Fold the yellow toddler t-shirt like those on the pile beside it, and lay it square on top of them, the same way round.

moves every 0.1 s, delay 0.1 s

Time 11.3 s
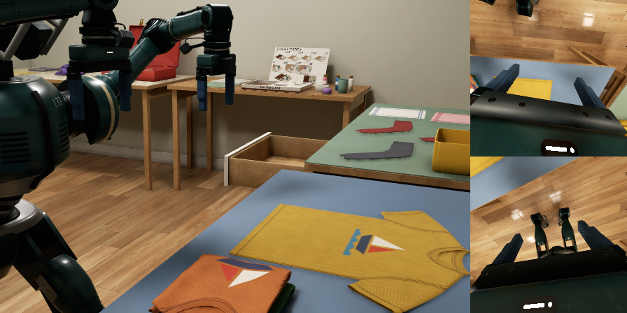C515 R437546498500600500448500414110e380504450 L488556580499600500552501585110e445514640

hold
R500498500 L500498500
R500492500e500492500 L500492500e500492500
R500483500e500483500 L500483500e500483500
R500476500e500477500 L500476500e500477500
R500473500e500476501 L500473500e499476499
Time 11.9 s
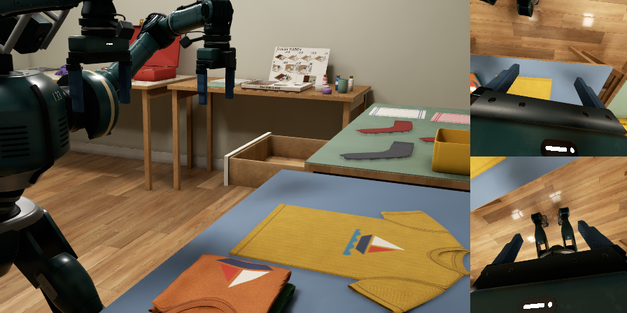C515 R437541498500600500448500414110e380501450 L488550580500600500552501585110e445511640

R500474500e500477501 L500475500e499477499
R500478500e500478500 L500478500e500478500
R500479500e500478500 L500478500e500478500
R500480500e500479500 L500479500e500479500
R500480500e500480500 L500480500e500480500
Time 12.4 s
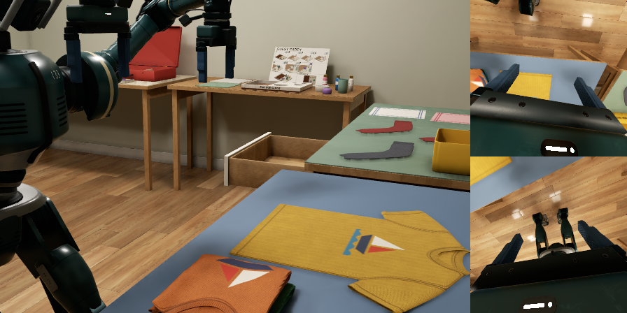C515 R437528498500600500448500414110e380489451 L488537580499600500552501585110e445498640

R500481500e500480499 L500482500e500480501
R500485500e500480498 L500486500e501481502
hold
L500499500
hold
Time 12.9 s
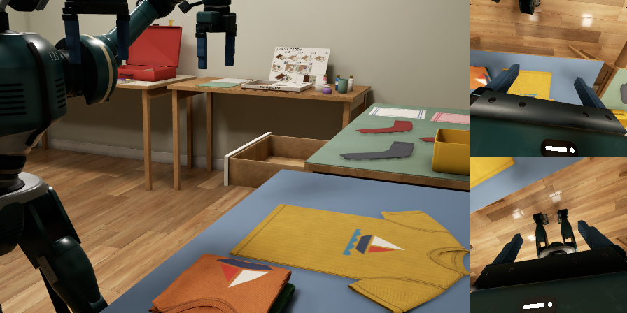C515 R437521498501600500449500414110e380479450 L487531580499600500552501585110e445489640

hold
hold
hold
B503503497
B510508491
B518514484
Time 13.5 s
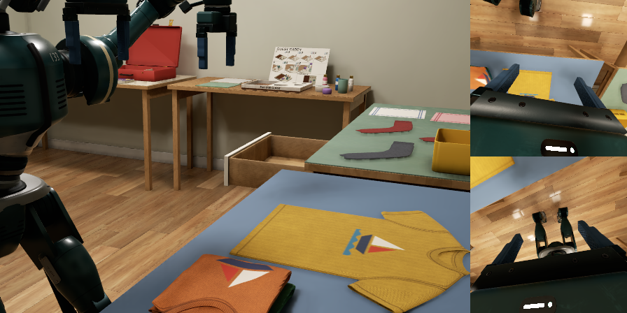C515 R438521498501600500448500415110e380479450 L488530579500600500552501585110e446489640

B526519478
B533524473
B538528468
B542531464
B546533461
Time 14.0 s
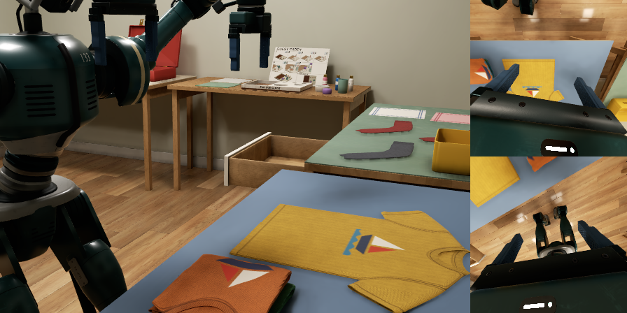C515 R453521493501600500440500420110e390479451 L511531569500600500560501580110e471489634

B548534460
B548534459
B547534460
B545533461
B540530465
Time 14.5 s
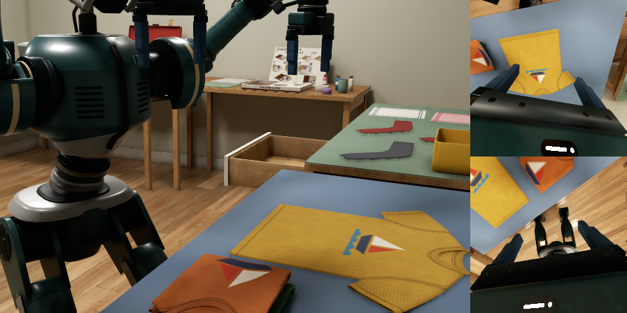C515 R475521481501600500429500430110e406479449 L544531548499600500571501570110e513489619

B536526469
B530522475
B523517480
B515511487
B507505493
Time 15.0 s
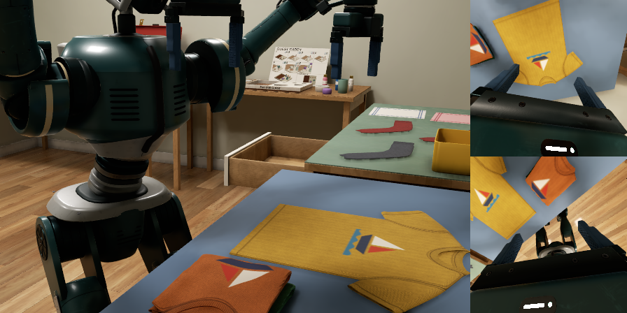C515 R488521472500600500422500437110e417479447 L563531532499600500578501563110e542489604

hold
hold
hold
hold
hold
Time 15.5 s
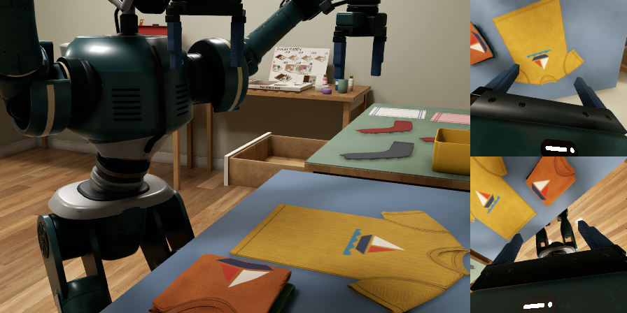C515 R488521472500600500422500438110e418479447 L564531531499600500578501562110e545489603

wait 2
L501500501
L504501502499501500500
L510501505498502500500
L516503509496504500500e501510510
L521505513495506499500e501514515
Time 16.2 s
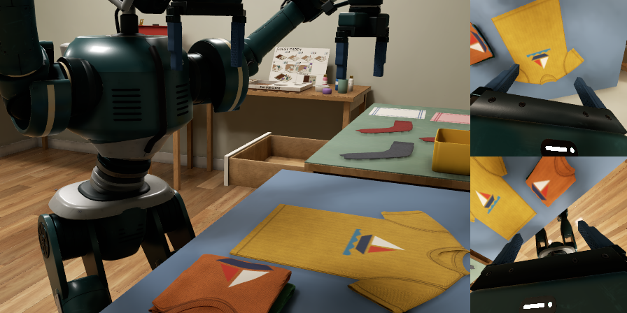C515 R488521472501600500422500438110e418479447 L566531532499600498579501561110e546491604

L525507517494507499500e503520517
L529511519493509499500e505525518
L532517520493511499500e506530518
L534523520493513498500e507534516
L534529519493515498500e508538513
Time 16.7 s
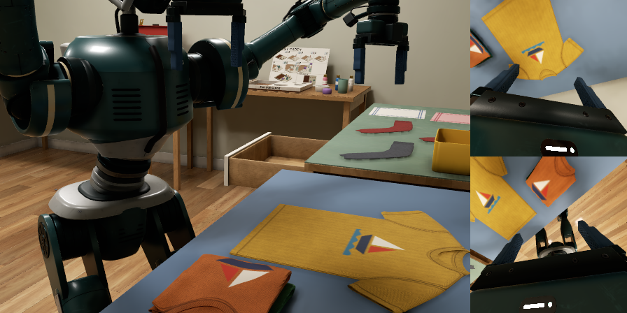C515 R488521472501600500422500438110e418479447 L580536541500599486588507548110e548502613

L533536516494518498500e510545510
L531543511494521497500e512548504
L528550503495525497500e513549497
L523553493496528496500e512547491
L518556484497530495500e515549483
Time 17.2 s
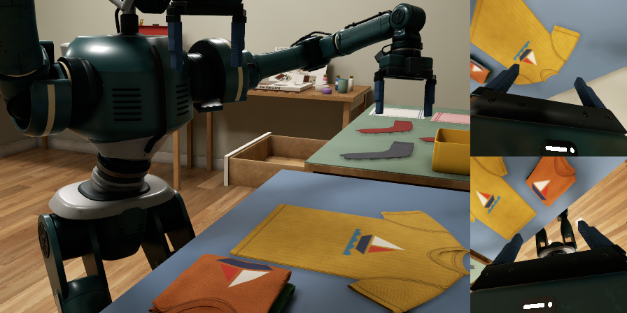C515 R488521472501600500422500438110e418479447 L597556547496597475599507513110e553526616

L513554474497533494500e515546475
L508551462498536493500e516540466
L504548454499539492500e515534461
L500540448500541490500e514527456
L496533445501541489500e512521453
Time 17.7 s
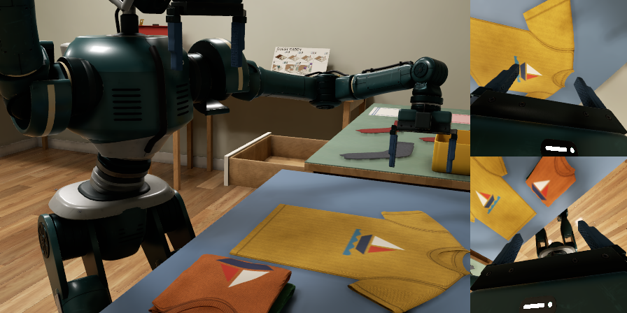C515 R488521472501600500422500438110e418479447 L604584532490596474588496452110e561549601

L494525443502541488500e510515451
L492517442502541487500e508509450
L492510444503539486500e506503452
L492504447504537486500e503499454
L492499452505534486500e501496457
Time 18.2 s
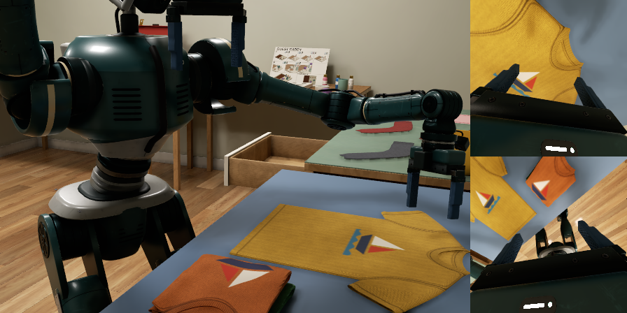C515 R488521472500600500422500438110e418479447 L600596502496599484529486405110e566556575

L492495458505530487500e500492463
L493492463505527487500
L495491469504523489500
L496492476503518491500
L497494483503513493500
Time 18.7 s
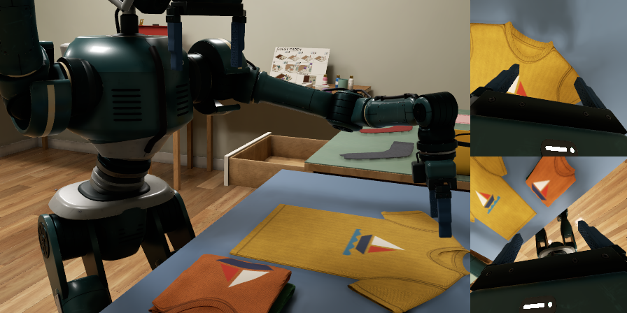C515 R488521472500600500422500438110e418479447 L597594481513599491473495404110e566553555

L498496489502508496500
hold
hold
L500500500
hold
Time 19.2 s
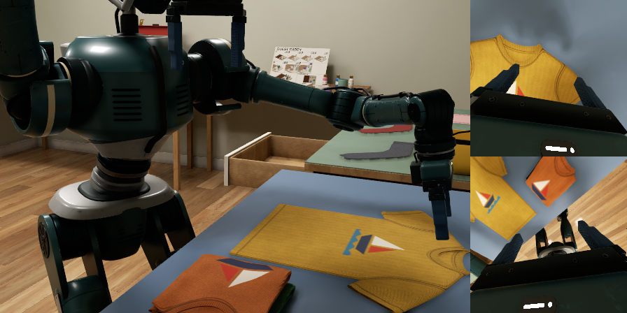C515 R488521472500600500422500438110e418479447 L596592476519598492460500408110e565551550

hold
R501502502500502500500
R502504504500506500500 L500501500
R503505506500508500500 L500502500
R503506507500510500500
R504507508500511500500 L500502500
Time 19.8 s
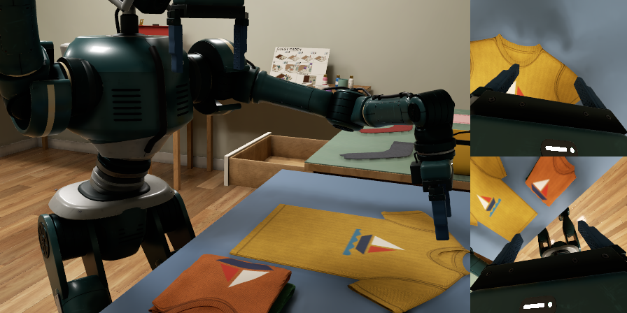C515 R489522473500600500418500443110e419479448 L596592475519598492460500408110e565551550

R504508508500511500500 L500502500
R504509509500512500500 L500503500
R504509509500513500500 L500503500
R505510509500513500500e504495508 L500503500
R505511510500514500500 L500502500
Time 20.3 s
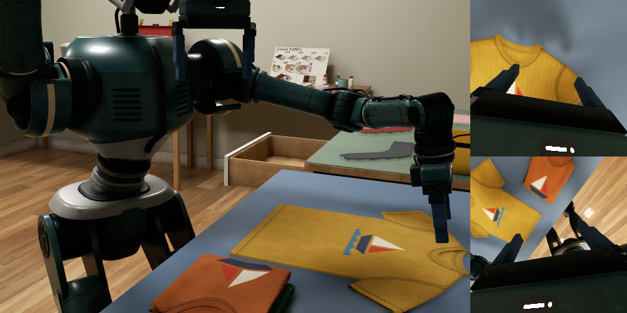C515 R491527478500600500407500463110e421478450 L596593475519598492460500408110e565552550

R505511510500515500500 L500502500
R505512510500515500500 L500502500
R505513510500515500500 L500503500
R505514511500516500500 L500503500
R505514511500517500500e506494510 L500503500
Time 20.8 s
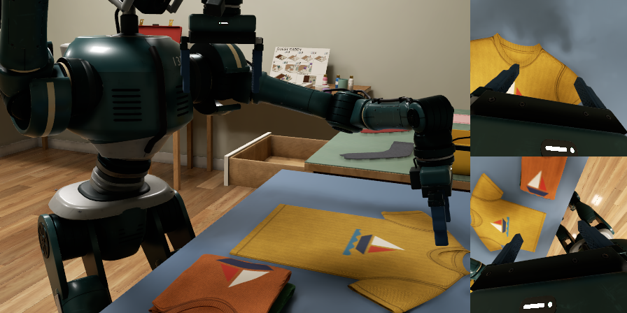C515 R494533483500600500401500489110e424476454 L596595475519598492460500408110e565553551

R505515510500517500500e506494511 L500503500
R504511508500512499500e507503500
R501506504500506500500e509516484
Re511525474
R500500499e512529474
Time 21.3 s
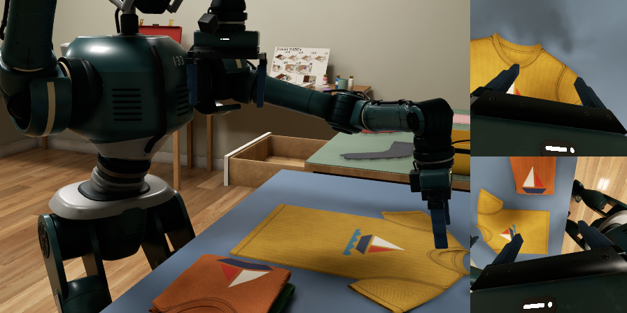C515 R496539488500600499401500513110e428477455 L596596475519598492460500408110e565553551

Re514532476
Re515533479
Re516534482 L501500500
R500501500e517535485
Re518536489
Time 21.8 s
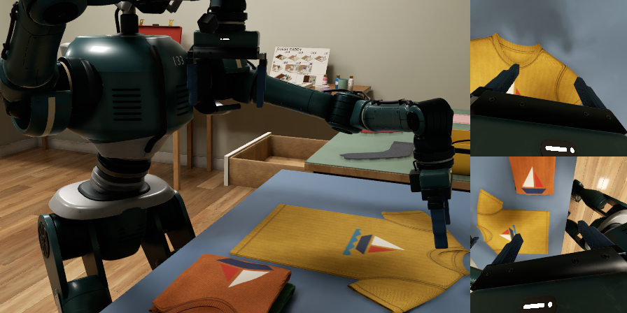C515 R496539487500600500401500513110e436493442 L596596475519598492460500408110e565553551

Re519537492
R501502501500501500460e518532496 L499500500500500499460
R503508505500508500460 L500501500500500499460
R504515510499515500460 L500503500500500500460
R505518511499518500460 L500504500500500500460
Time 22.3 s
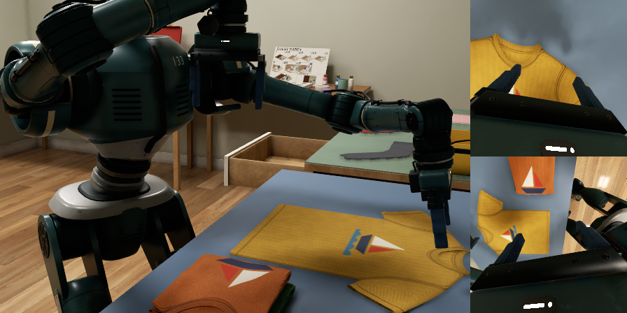C515 R496540488500600500402500518099e444509439 L596596475520598492460500408100e565553551

R505518511500518500466 L500504500500500500465
R505519511500518500500 L500503500
R505519511500519500500 L500503500
R505520511500519500500 L500504500
R505520510500519500500 L500504500
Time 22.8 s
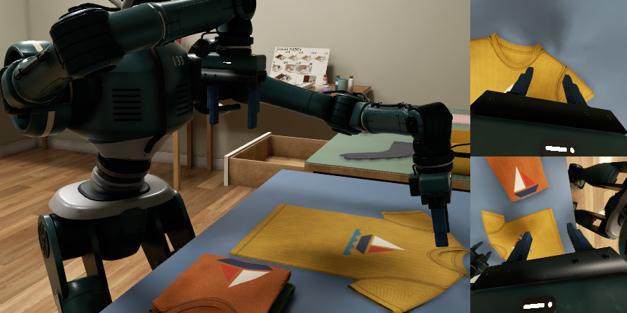C515 R499550494500600499413500550069e448511441 L596598475519598492460500408056e564554551

R505521510500519499500 L500503500
R504520510500519499500 L500503500
R504521510500519500500 L500503500
R504521509500519500500 L501503500
R505521509500519500500 L501503500
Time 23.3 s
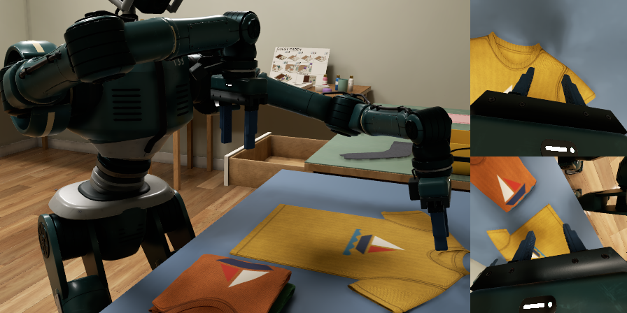C515 R502561499500600499436500576056e451513443 L596600475519598492460500408056e564555551

R504521509500519500500 L500503500
R504521509500518500500 L500504500
R504521509500518499500 L500504500
R504521508500518499500 L500503500
R503521508500516500500 L500503500
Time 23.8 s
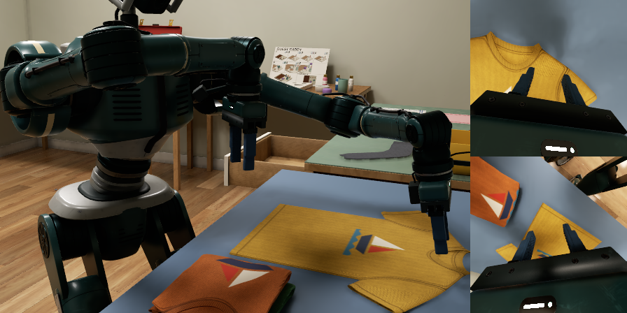C515 R504572504500600499465500594056e456516446 L596602475519598492460500408056e564555551

R503521508501516500500 L500503500
R503522507500516500500 L500503500
R503522507500515500500 L500503500
R502521506500514500500 L500503500
R502521506500514499500 L500503500
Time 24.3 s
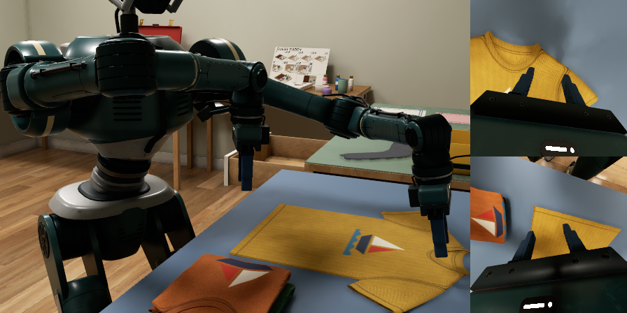C515 R506584508500600500494500600056e459520449 L596603475519598492460500408056e564556551

R502521506500513499500 L500502500
R502521505500512500500e506506506 L500502500
R502520505500512500500 L500502500
R502518505500512500500 L500503500
R502518504500511500500
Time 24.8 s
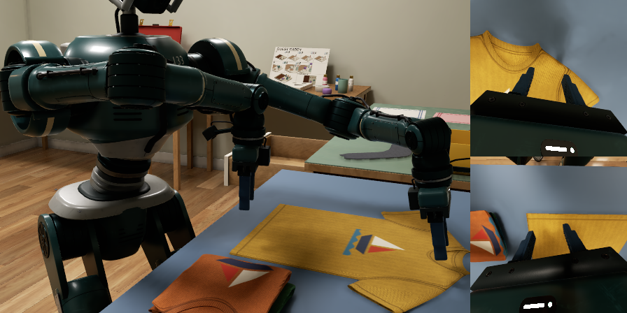C515 R507595511500600500518500598056e463524452 L596604475519598492460500408056e564556551

R502517503500510500500 L500502500
R501516504500509500500 L500502500
R501515503500509500500 L500502500
R501512503500507499500
R501507502500504500500 L500501500
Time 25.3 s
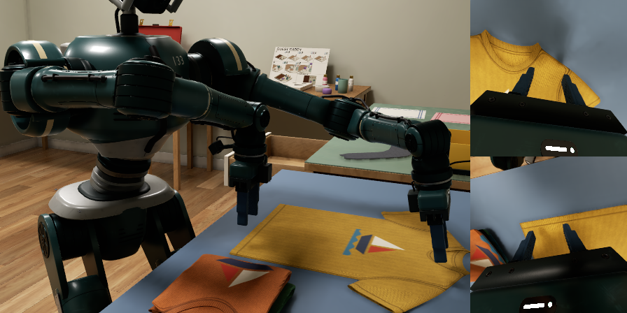C515 R508604513500600500536500593056e465529454 L596605475519598492460500408056e564557551

hold
hold
hold
R500501499 L500501500
R500504499 L501504499
R501506500 L501506499
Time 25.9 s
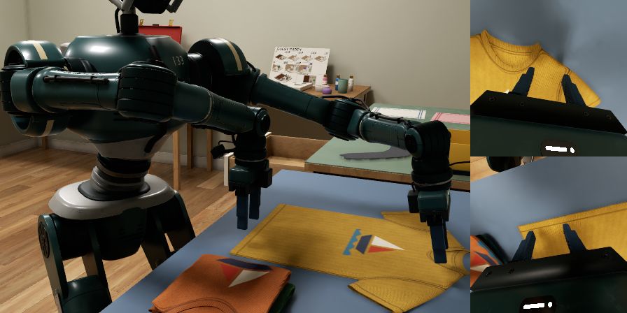C515 R508606513500600500540500592056e465530455 L596606475519598492460500408056e564557551

R501506500 L501506499
R501506500 L501506500
R501506500 L501506499
R501506500 L501506499
R500506500500500499500 L501505499
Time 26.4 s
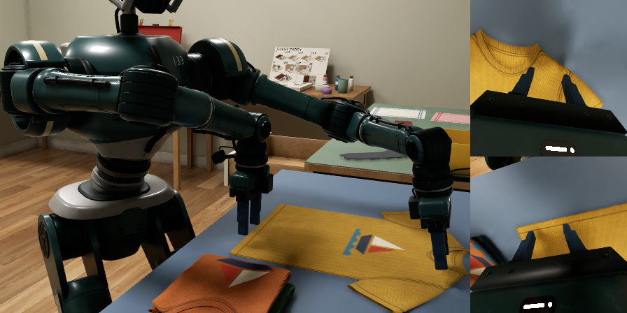C515 R508609513500600500540500592056e466532455 L597609475519598492461500408056e563558550

R500506500 L501505499
R500505500 L501506499
R501505500 L501506499501500501500
R501506500 L501506499
R501506500 L501505499500500500500
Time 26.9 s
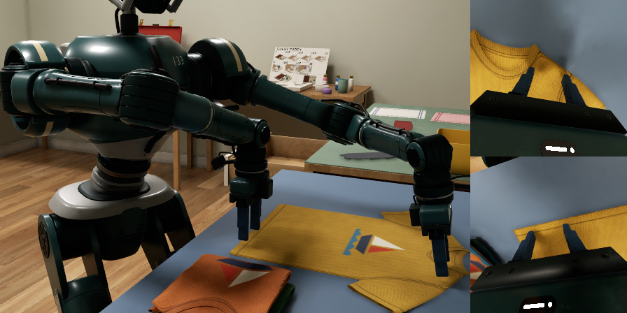C515 R509612513500600500540500592056e466533455 L598612474519598492460500408056e562559549

R501505500 L500505499
L500503500
R500501500 L500501500
hold
hold
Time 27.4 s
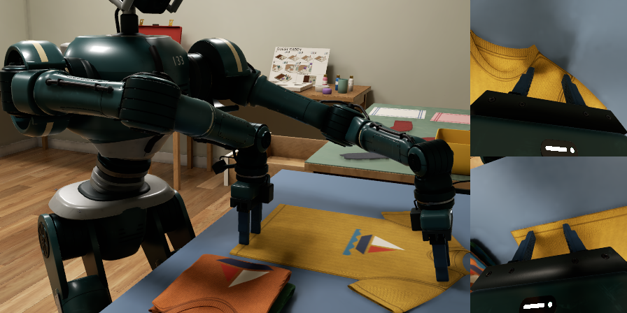C515 R509614513500600500540500592056e466534456 L598614474519598492460500408056e562560548

hold
R500501500 L500502500
R500502500 L500503500
R500503500 L501504500
R500503500 L501503500
R500503500 L500504500
R500503500 L500504500
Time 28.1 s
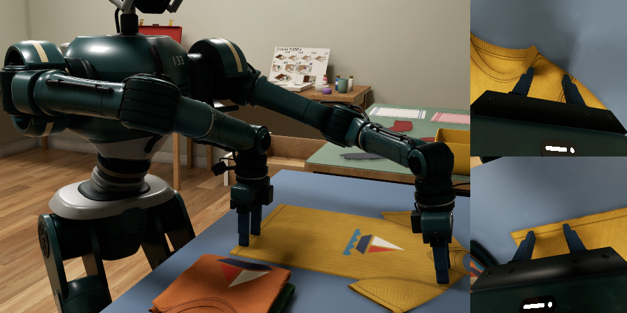C515 R509615513500600500540500592056e466535456 L598615474519598492460500408056e562560548

R500503500 L501504500
R500504500
hold
R500503500
L501504500
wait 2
R500503500500500500494 L500504500500500500494
hold
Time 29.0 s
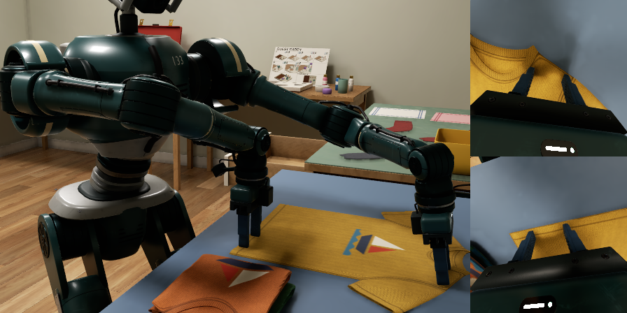C515 R509616513501600500540500592056e466535456 L598616474519598492460500408056e562560548

hold
R500502499
R500503499500500501495 L501504501501500500495
hold
hold
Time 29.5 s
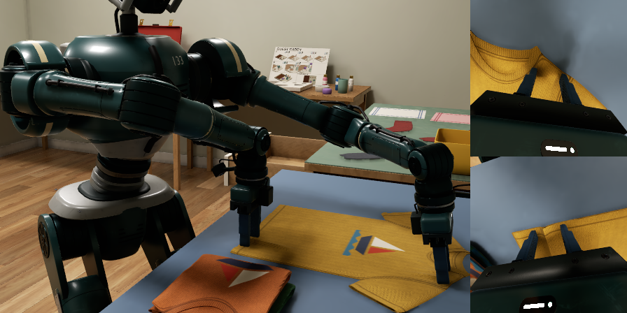C515 R509616513501600500540500592045e466536456 L598616474519598492460500408045e562560548

hold
R500502499500500500494 L501504501500500500495
R500503499
hold
hold
R500503499499500500495 L500504500501500500494
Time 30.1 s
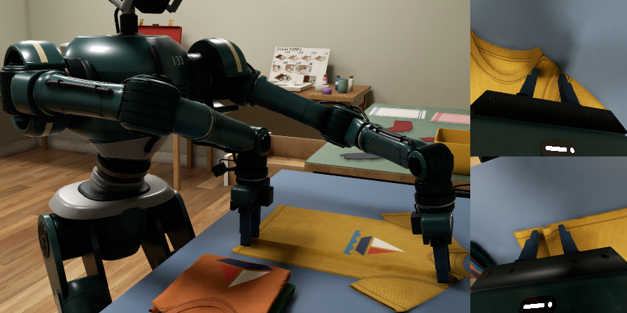C515 R509616513501600500540499592039e466536456 L598616474519598491460500408041e562560548

hold
hold
L501505501
R500503500500500500495 L501504501500500500495
hold
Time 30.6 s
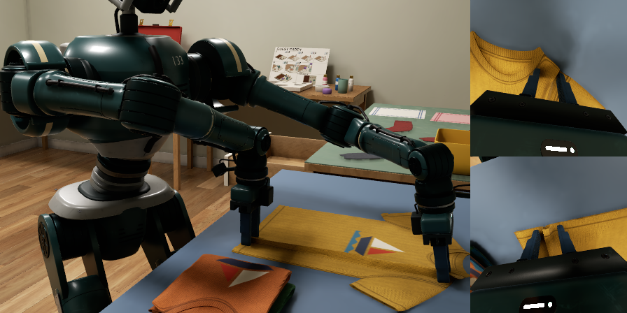C515 R509616513501600500540500592030e467535456 L598616474519598492460500408031e561560548

hold
hold
R499503499500500501495 L500505501501500500495
hold
hold
L500504501
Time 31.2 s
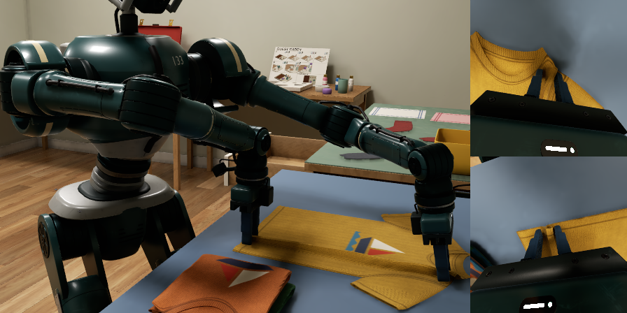C515 R509616513500600500540500592025e467535456 L598616474519598492460500408025e561560548

R500503499500500500495 L500504501500500501495
hold
hold
hold
R500503500500500500494 L501505500501500500495
hold
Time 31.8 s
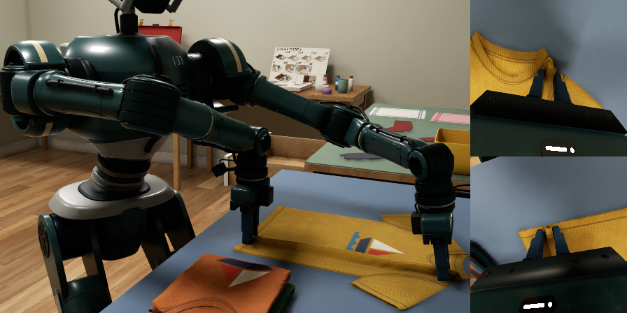C515 R509616513501600500540500592020e466536456 L598616474519598491460500408020e562560548

L500504501
hold
R499503499500500501495 L500504501500499500495
hold
L501505500
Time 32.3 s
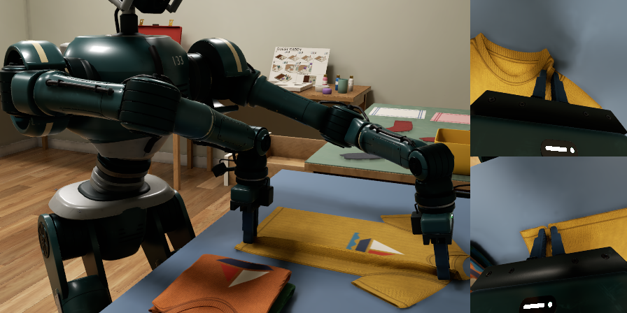C515 R509616513501600500540500592011e466536456 L598616474519598492460500408011e561560548

hold
R500503499500500500497 L500504501500500500497
R500503500500500500497 L500504501500500500497
hold
hold
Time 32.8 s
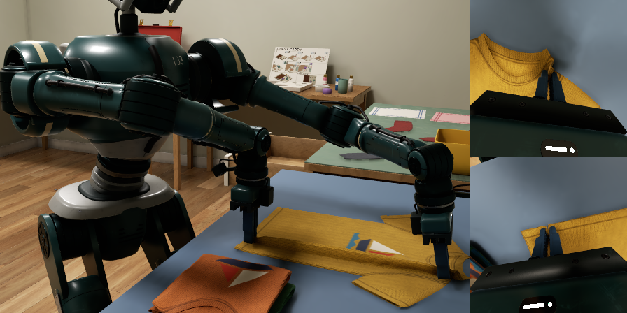C515 R509616513501600500540499592007e466536456 L598616474519598492460500408007e562560548

L501505501
hold
hold
L500504501
hold
hold
L501505501
hold
hold
L500504501
hold
hold
L501505501
hold
hold
L500504501
hold
hold
L501505501
hold
hold
L500504501
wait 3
L501505501
hold
hold
L500504501
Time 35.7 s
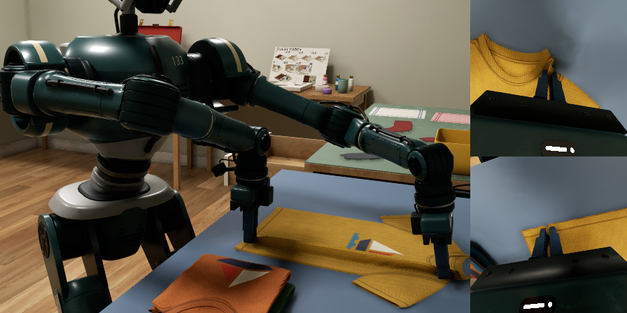C515 R509616513501600500540499592007e466536456 L598616474519598492460500408006e561561548

hold
hold
L501505501
hold
L501504501
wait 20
R500499500 L501500501
R500494501 L501495502
R500489501500500500495 L501490502500500500495
R500486502 L500486502
